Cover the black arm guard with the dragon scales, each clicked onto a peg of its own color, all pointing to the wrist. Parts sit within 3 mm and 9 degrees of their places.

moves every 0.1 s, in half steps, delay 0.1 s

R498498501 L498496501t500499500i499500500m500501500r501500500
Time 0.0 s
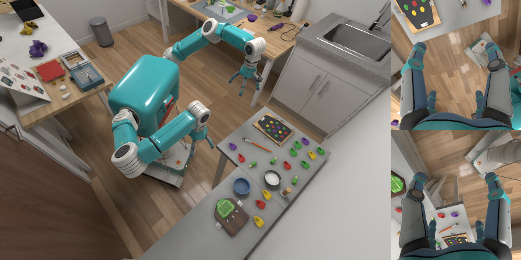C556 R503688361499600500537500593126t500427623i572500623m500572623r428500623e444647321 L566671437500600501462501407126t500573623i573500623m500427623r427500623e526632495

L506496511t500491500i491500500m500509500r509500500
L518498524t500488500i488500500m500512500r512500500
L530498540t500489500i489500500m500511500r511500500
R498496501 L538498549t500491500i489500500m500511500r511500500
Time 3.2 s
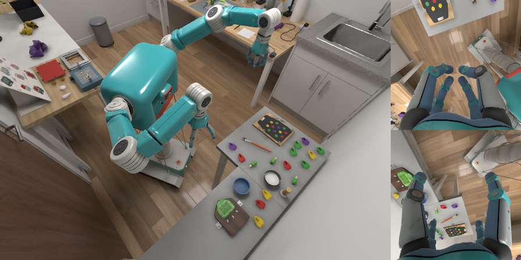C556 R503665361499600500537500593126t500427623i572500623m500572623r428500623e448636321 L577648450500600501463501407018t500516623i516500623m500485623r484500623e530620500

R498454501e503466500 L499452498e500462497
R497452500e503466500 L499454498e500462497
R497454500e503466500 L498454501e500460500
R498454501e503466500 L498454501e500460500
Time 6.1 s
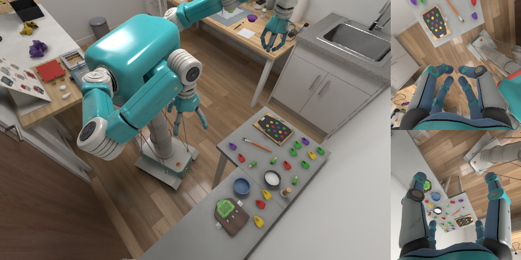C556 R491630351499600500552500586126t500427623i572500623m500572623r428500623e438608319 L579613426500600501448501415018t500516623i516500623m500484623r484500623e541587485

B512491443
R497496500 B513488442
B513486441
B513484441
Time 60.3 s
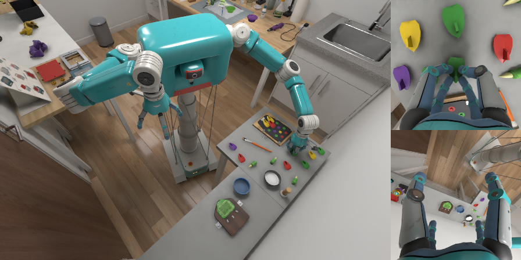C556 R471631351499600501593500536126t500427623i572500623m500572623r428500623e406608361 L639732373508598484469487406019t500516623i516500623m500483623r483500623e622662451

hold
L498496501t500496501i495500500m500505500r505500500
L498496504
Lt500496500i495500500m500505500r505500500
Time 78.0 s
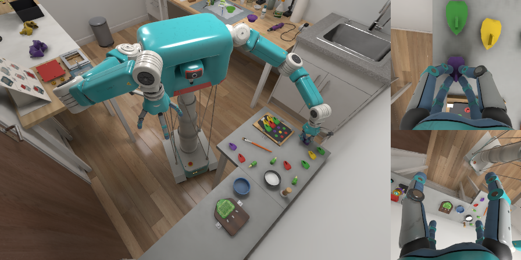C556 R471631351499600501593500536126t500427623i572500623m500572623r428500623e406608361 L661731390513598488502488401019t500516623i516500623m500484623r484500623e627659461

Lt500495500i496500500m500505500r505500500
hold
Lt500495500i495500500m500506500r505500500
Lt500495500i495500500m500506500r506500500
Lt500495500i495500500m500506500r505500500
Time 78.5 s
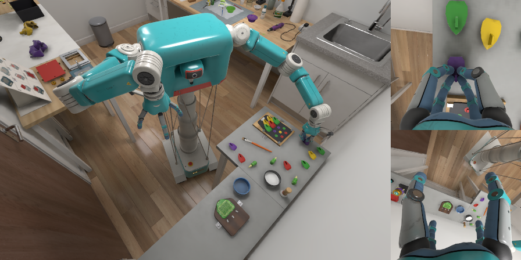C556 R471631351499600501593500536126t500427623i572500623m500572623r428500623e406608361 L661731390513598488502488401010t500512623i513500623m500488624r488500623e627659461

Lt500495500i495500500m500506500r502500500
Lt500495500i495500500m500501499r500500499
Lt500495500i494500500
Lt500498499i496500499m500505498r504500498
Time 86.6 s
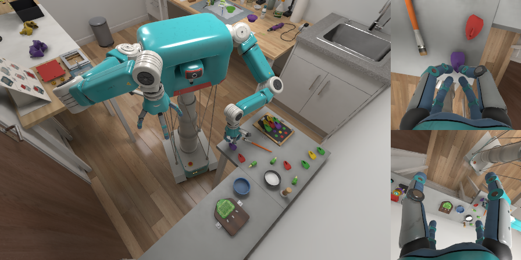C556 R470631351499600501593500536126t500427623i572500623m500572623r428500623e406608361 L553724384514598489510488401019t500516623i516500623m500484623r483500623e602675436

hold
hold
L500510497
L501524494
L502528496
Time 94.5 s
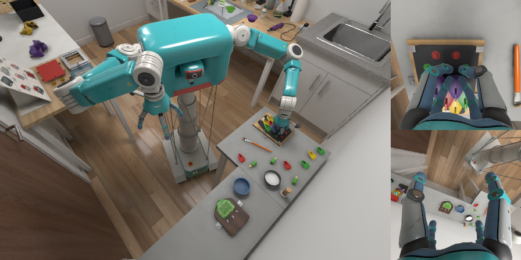C556 R471631350499600501593500536126t500427623i572500623m500572623r428500623e406608360 L625728402513598486491487401022t500516623i516500623m500480626r481500626e632655478

L560464448484502487500m500507497r506500497
L570480440484500487500m500510495r508500496
L568488441484500487500m500508496
L560490448485500489500
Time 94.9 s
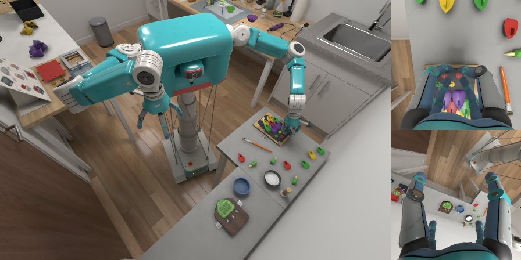C556 R471631351499600501593500536126t500427623i572500623m500572623r428500623e406608361 L637720392521595476489478403023t500516623i516500623m500479625r481500625e633653475

L548492458487500490500
L528494477
L509498495497500497500
hold
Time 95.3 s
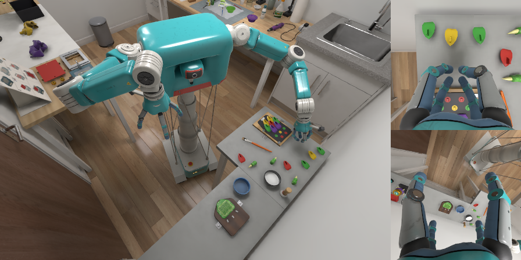C556 R471631351499600501593500536126t500427623i572500623m500572623r428500623e406608361 L647719382527591468487470405019t500516623i516500623m500483623r484500623e631654470

hold
hold
hold
B504500503
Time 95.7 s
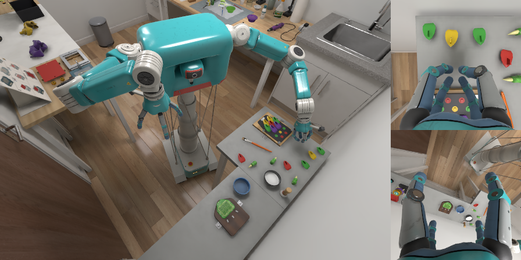C556 R471631351499600501593500536126t500427623i572500623m500572623r428500623e406608361 L647719382527591468487470405019t500516623i516500623m500483623r484500623e631654470

B517500512
B531501524
L505504493 B540501531
B541500531
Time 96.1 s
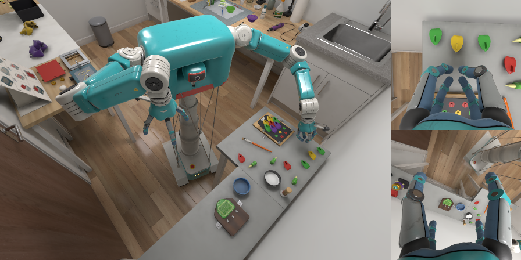C556 R479630342500600501592500540126t500427623i572500623m500572623r428500623e412608352 L654719381529591469491470405019t500516623i516500623m500483623r484500623e634654468

B533501525
R495494509 B518502511
R495492512
hold
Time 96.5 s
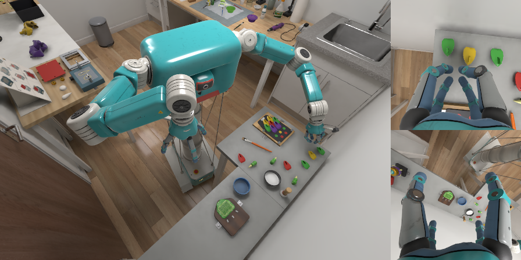C556 R491631330499600501589500546126t500427623i572500623m500572623r428500623e426608333 L663719380530591471497470405019t500516623i516500623m500483623r484500623e637654467

L498496501
hold
R503500497
hold
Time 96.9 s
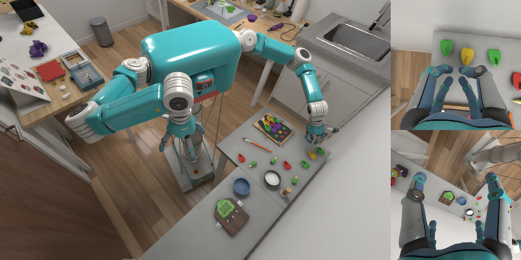C556 R490631330499600501589500545126t500427623i572500623m500572623r428500623e425608334 L663719379530591471497470405019t500516623i516500623m500483623r484500623e638654465

hold
hold
L500498500
L502498499 B500500500
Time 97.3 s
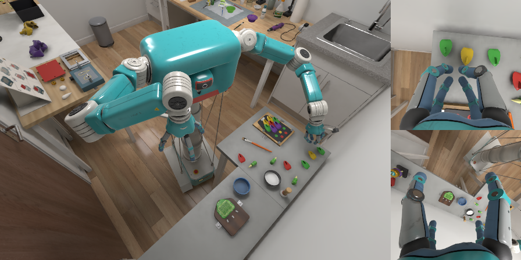C556 R490630330499600501589500545126t500427623i572500623m500572623r428500623e425608334 L662719379530591471497470405019t500516623i516500623m500483623r484500623e638654465

L517504499
L540512495
L555522488
L560530484
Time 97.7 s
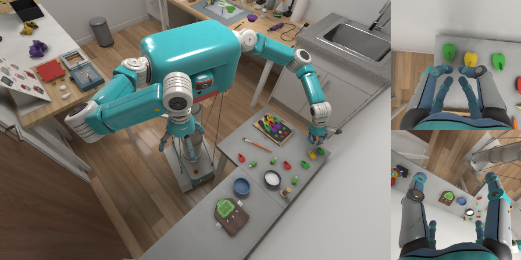C556 R490631330499600501589500545126t500427623i572500623m500572623r428500623e425608334 L668721378530591471497470405019t500516623i516500623m500483623r484500623e638655463

L547532487
L531528490
L518524493499500498500
L509518495
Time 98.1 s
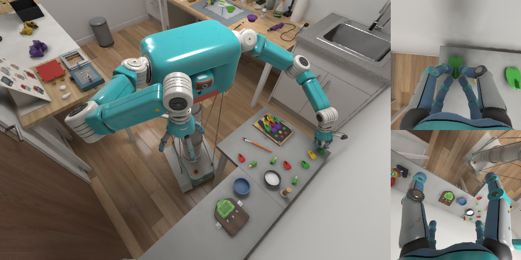C556 R490631330499600501589500545126t500427623i572500623m500572623r428500623e425608334 L677728375530591471497470405019t500516623i516500623m500483623r484500623e635659456

L503510497
hold
hold
hold
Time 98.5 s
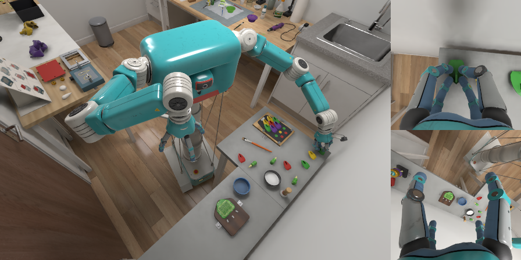C556 R490631330499600501589500545126t500427623i572500623m500572623r428500623e425608334 L678731374530591470496470405019t500516623i516500623m500483623r484500623e634660454

L497498503t500496500i495500500m500505500r505500500
hold
Lt500496500i494500500m500505500r505500500
Lt500496501i494500500m500506500r506500500
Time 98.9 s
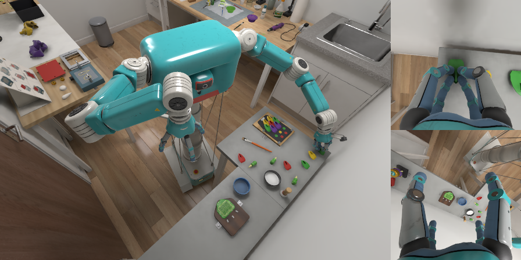C556 R490631330499600501589500545126t500427623i572500623m500572623r428500623e425608334 L678731375530591470496470405013t500513623i513500624m500487623r487500623e634660454

Lt500496501i494500500m500506500r506500500
Lt500495500i494500500m500506500r506500500
Lt500494499i494500499m500500499r501500499
Lt500496499i497500499m500504498r504500498
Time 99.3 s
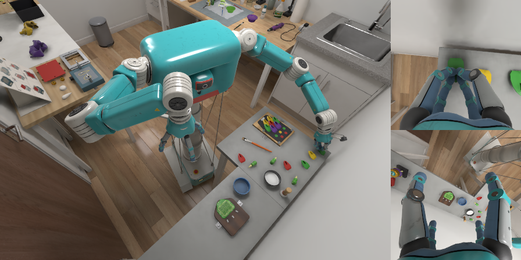C556 R490631330499600501589500545126t500427623i572500623m500572623r428500623e425608334 L678731375530591470496470405005t500508624i508500624m500490625r490500625e634660454

L498498501t500496498i493500496m500508496r509500496
Lt500496497m500509496r509500496
hold
hold
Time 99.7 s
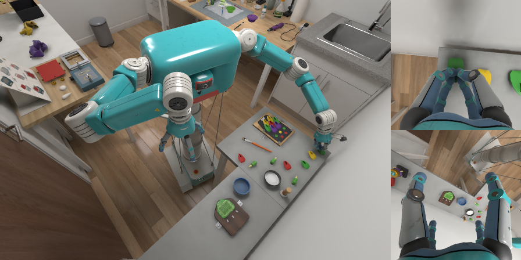C556 R490631330499600501589500545126t500427623i572500623m500572623r428500623e425608334 L677731375530591470496470405003t500507623i506500624m500490624r491500624e634660454

L492474509500502500500
L480452519
L456446541500502500500t500497498i495500497
L433458563501504502500
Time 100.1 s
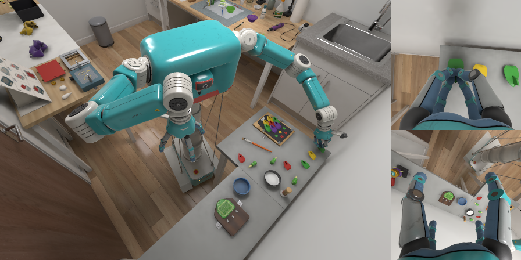C556 R490631330499600501589500545126t500427623i572500623m500572623r428500623e425608334 L674725377530590470495470405003t500507623i506500624m500490624r491500624e636658458

L419470575501506502500
L416480577501506502500t500497498
L415484576501506502500
L415486576
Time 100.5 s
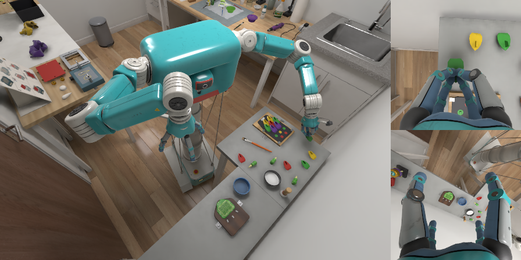C556 R490631330499600501589500545126t500427623i572500623m500572623r428500623e425608334 L658719393529591470492471405004t500508623i506500623m500490624r491500624e639650476

L413488577500506503500
L415492576501506502500
L425500567500506500500t500498498
L440512552i496500497
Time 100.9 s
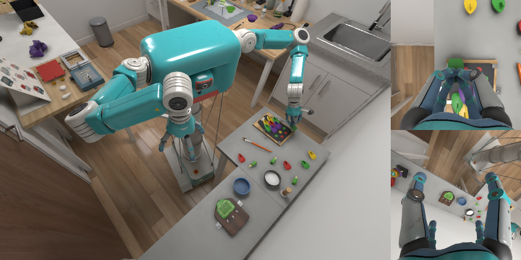C556 R490631330499600501589500545126t500427623i572500623m500572623r428500623e425608334 L640718409527591469488471405004t500508623i506500623m500490624r491500624e639642490

L463524533501502502500
L484530516
L494520505
L498506501
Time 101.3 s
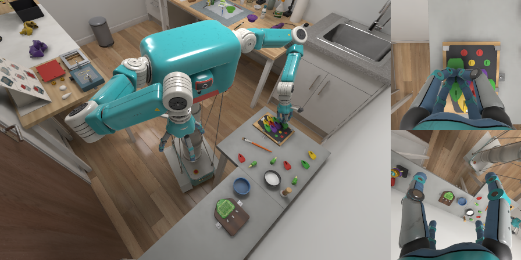C556 R490631330499600501589500545126t500427623i572500623m500572623r428500623e425608334 L633723415526591469487471405004t500508622i506500623m500490624r491500624e637643495

hold
hold
L500502500501502502500
L500508497504504502500
L499510498504504502500
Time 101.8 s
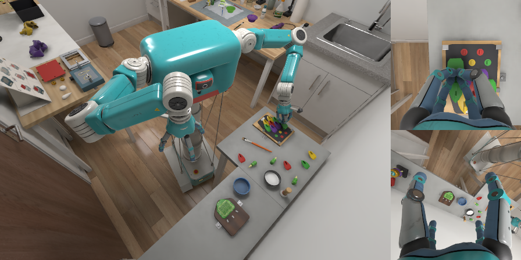C556 R490631330499600501589500545126t500427623i572500623m500572623r428500623e425608334 L633724415526591469487471405004t500508622i506500623m500490624r491500624e637644495

L498508501
hold
hold
hold
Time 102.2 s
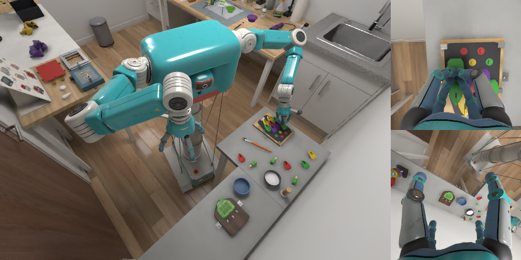C556 R490631330499600501589500545126t500427623i572500623m500572623r428500623e425608334 L633726415524592470485473405004t500508622i506500623m500490624r491500624e637645494

L502498499t500498499
Lt500501499i500500499m500504497r504500497
L503496497t500506500i507500500m500498498r498500498
L506498492503500500500t500509501i511500501m500494499r494500499
L513502487509498508500t500508501m500494499r493500499
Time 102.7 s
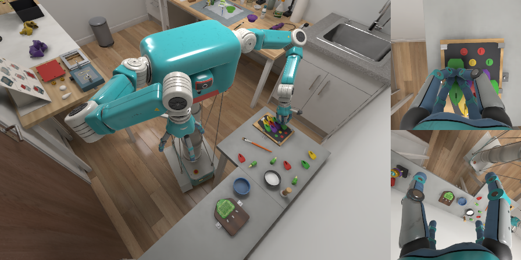C556 R490631330499600501589500545126t500427623i572500623m500572623r428500623e425608334 L633726415524592470485473405007t500510622i508500622m500490623r490500624e637645494

L516504482517496514500m500494500r493500500
L521506475522496518500m500497500r496500500
L521506472521498516500i501500500m500499501r499500501
L513506481512500511500t500500501
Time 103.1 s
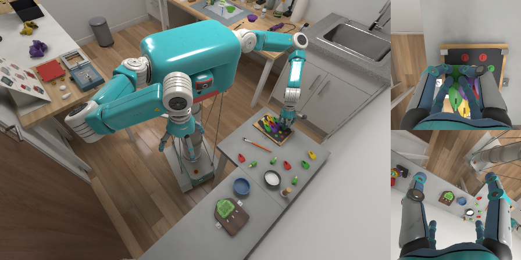C556 R490631330499600501589500545126t500427623i572500623m500572623r428500623e425608334 L637727411517597482489483402020t500517623i517500623m500484623r483500623e638648487

L505508493504500505500t500499500
L501518502i499500500
L500526503t500499500
L500534503
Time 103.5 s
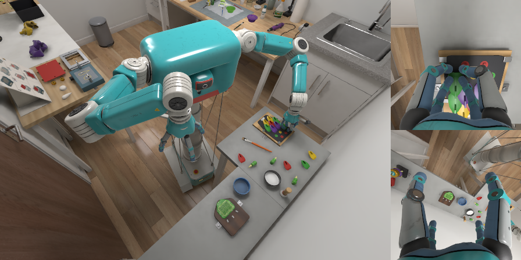C556 R490630331499600501589500545126t500427623i572500623m500572623r428500623e425608334 L639729408512598487490488401019t500517623i517500623m500484623r484500623e638651482

L499542506r498500501
L498538507m500495503
Lm500492505r492500504
Lm500490506r491500505
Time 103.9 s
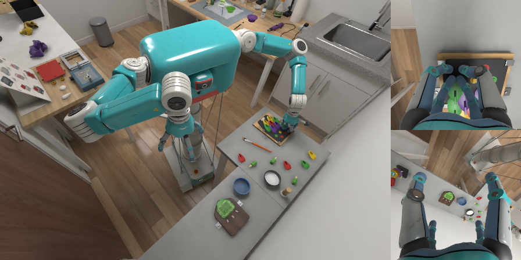C556 R489631331500600501589500545126t500427623i572500623m500572623r428500623e425608334 L639731407513598486490487401012t500516623i516500623m500491619r490500619e638652482

Lm500488507r489500506
L496526511m500487507r488500506
L496504511m500485508r487500507
L498476504m500484508r485500507
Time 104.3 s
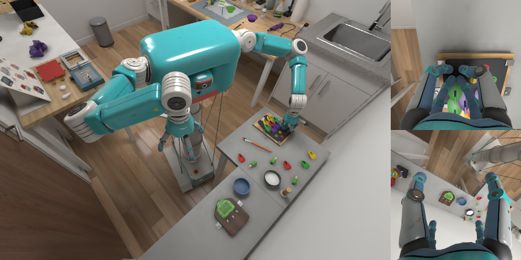C556 R489631331500600501589500545126t500427623i572500623m500572623r428500623e425608334 L639731407513598486490487401012t500516623i516500623m500491619r490500620e638652482

L515454477500502500500m500483507r485500506
L535442442496504498500m500487504r492500503
L549454418495504497500m500503498r503500498
L559472408493506495500m500508496r507500497
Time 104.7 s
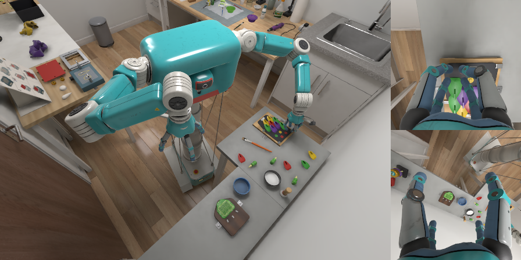C556 R489630331499600501589500545126t500427623i572500623m500572623r428500623e425608334 L643724402512598486489487401028t500516623i516500623m500475627r476500626e639650478

L560486406493506495500m500509496r507500497
L559492408495506497500
L549498418495504497500m500503499
L542504432495504497500
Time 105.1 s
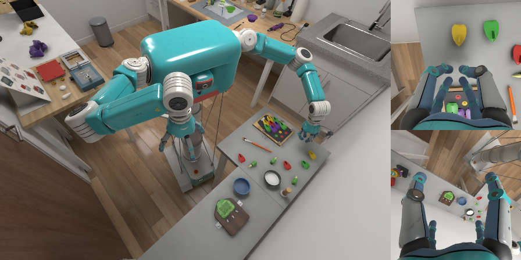C556 R490631330499600501589500545126t500427623i572500623m500572623r428500623e425608334 L655720381514597482484484403021t500517623i516500623m500482624r483500624e638654461

L531514453
L520518473497502497500
L508512488
L502502499
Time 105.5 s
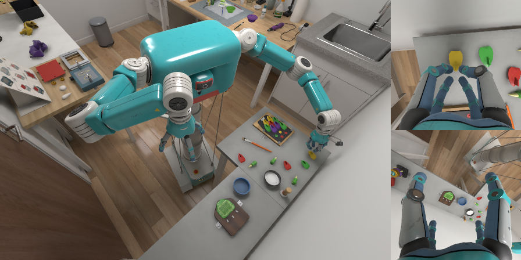C556 R490631330499600501589500545126t500427623i572500623m500572623r428500623e425608334 L662723370515597479482482403019t500517623i516500623m500484623r483500623e634656449

hold
hold
hold
hold
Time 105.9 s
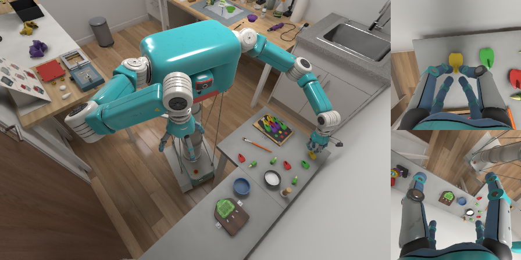C556 R490631330499600501589500545126t500427623i572500623m500572623r428500623e425608334 L662724370515597479482482403019t500517623i516500623m500484623r483500623e634657449

L502510499498498501500
L503522497498496501500
L502526496
L502524496500498500500
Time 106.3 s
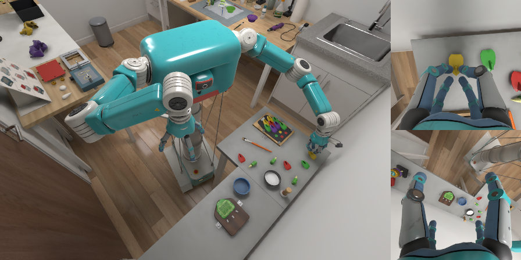C556 R490631330499600501589500545126t500427623i572500623m500572623r428500623e425608334 L663726369515597478483481403019t500517623i516500623m500484623r483500623e633658448

L503518497
L502512499
L500504500
hold
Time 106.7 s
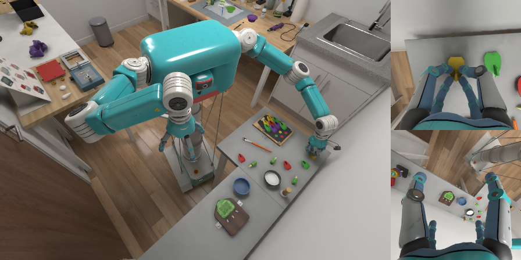C556 R490631330499600501589500545126t500427623i572500623m500572623r428500623e425608334 L663731368515597479484481403019t500517623i516500623m500484623r483500623e631660445

hold
Lt500495500i495500500m500504500r505500500
Lm500505500r506500500
L500498500t500495500i494500500m500505500
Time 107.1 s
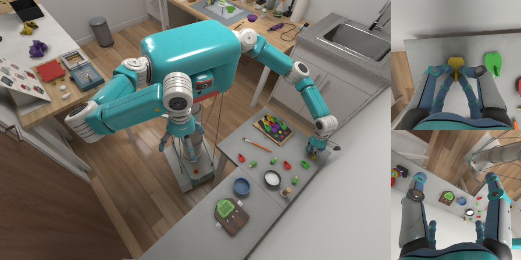C556 R490631330499600501589500545126t500427623i572500623m500572623r428500623e425608334 L663731368515597479484481403018t500516623i516500623m500484623r484500623e631660445

Lt500495500i494500500m500505500r506500500
L498498501t500495500i494500500m500505500r506500500
Lt500495500i494500500m500506500r506500500
Lt500494500i494500499m500501499r501500499
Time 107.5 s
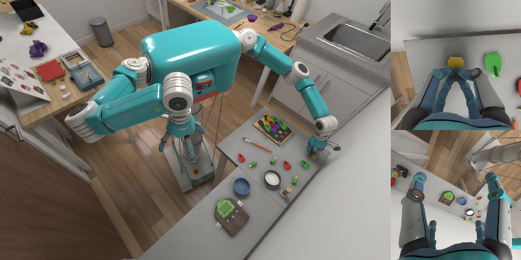C556 R490631330499600501589500545126t500427623i572500623m500572623r428500623e425608334 L663731368515597479484481403007t500509623i509500624m500489624r489500624e631660445

Lt500498499i497500498m500504498r505500497
Lt500496497i493500496m500508496r509500495
Lt500494495i489500493m500512493r513500493
Lt500492495i487500492m500514492r515500492
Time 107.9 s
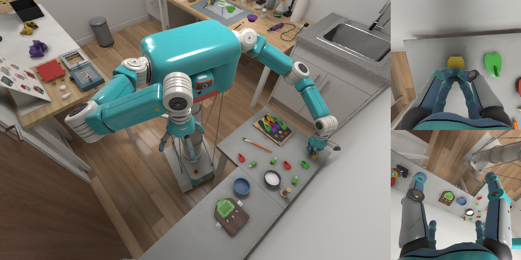C556 R490631330499600501589500545126t500427623i572500623m500572623r428500623e425608334 L663731368515597479484481403004t500507624i507500624m500490624r490500624e631660445

Lr515500492
Lm500513493
L497494503
L492478509
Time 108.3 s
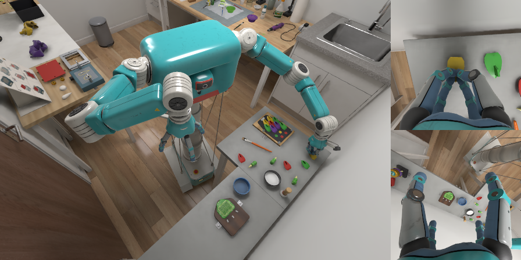C556 R490631330499600501589500545126t500427623i572500623m500572623r428500623e425608334 L663731368515597479484481403002t500506623i506500623m500491623r491500624e631660445

L484460521
L462456545501498502500
L441464564501496502500
L432472574501496504500
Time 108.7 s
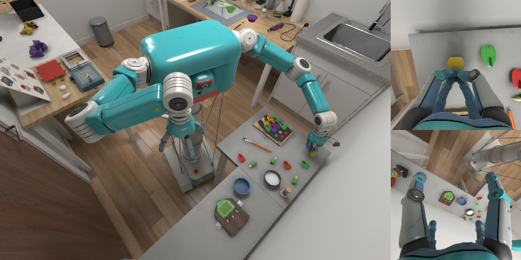C556 R490631330499600501589500545126t500427623i572500623m500572623r428500623e425608334 L659725373515597479485481403002t500506623i506500623m500491623r491500624e635657453

L427476575501496504500
L426480577501496504500
L426480577501496504500
L426484577501496504500
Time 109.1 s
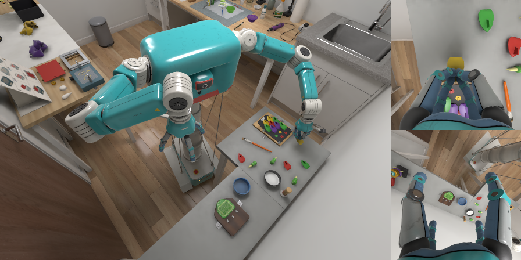C556 R490631330499600501589500545126t500427623i572500623m500572623r428500623e425608334 L644720389514597480488481402002t500506623i506500623m500491623r491500624e639652470

L429490574
L438498564501498502500
L451508551503496503500
L471520531
